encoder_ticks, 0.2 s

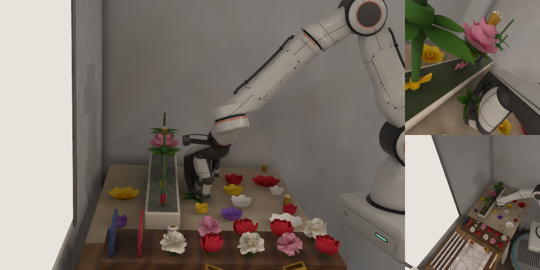R joints 14 21 116 -68 51 98, 555 -242 3, 0 0 -100, 10 -99 0, 0, tips 24 49 154, 26 81 156, 9 61 100, -14 57 89, -30 56 81. Torso joints 430. Base. Camera 1029 1158 553, -32 -92 -24, -95 31 5
2203,2286,3367,1270,2629,3167,0,24,49,154,26,81,156,9,61,100,-14,57,89,-30,56,81,430,0,0,2048

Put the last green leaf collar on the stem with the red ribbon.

2203,2274,3365,1280,2639,3147,0,24,51,154,26,79,155,9,62,97,-14,58,87,-30,57,78,430,0,0,2048
